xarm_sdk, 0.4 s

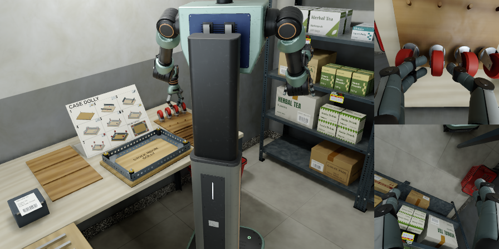R 515 -300 221, 0 0 -100, 0 100 0, 126, tips 0 -75 146, 12 74 147, -12 74 147. L 508 437 78, 0 0 -100, -83 55 0, 33, tips 0 26 145, 12 -25 147, -12 -25 146. Base. Camera -1195 -305 895, 83 32 -46, 34 -94 -6
right.set_servo_cartesian([514.5, -299.9, 221.2, 180.0, -0.1, -180.0])
right.set_gripper_position(850)
right.move_thumb(0.0, -74.9, 145.6)
right.move_index(11.5, 73.7, 146.7)
right.move_middle(-11.5, 73.7, 146.7)
left.set_servo_cartesian([508.2, 437.0, 77.8, 179.7, 0.0, -123.5])
left.set_gripper_position(225)
left.move_thumb(0.0, 25.9, 145.3)
left.move_index(11.5, -24.6, 146.7)
left.move_middle(-11.5, -24.6, 146.3)
base.move(0.0, 0.0, 0.0)

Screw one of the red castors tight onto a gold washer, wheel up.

right.set_servo_cartesian([514.0, -299.9, 221.4, 180.0, -0.2, -180.0])
right.move_index(11.5, 73.6, 146.8)
right.move_middle(-11.5, 73.6, 146.8)
left.set_servo_cartesian([507.9, 436.9, 78.1, 179.8, 0.0, -123.5])
left.set_gripper_position(166)
left.move_thumb(0.0, 18.4, 145.2)
left.move_index(11.5, -16.1, 146.8)
left.move_middle(-11.5, -17.6, 146.3)
base.move(0.0, -0.1, 0.0)
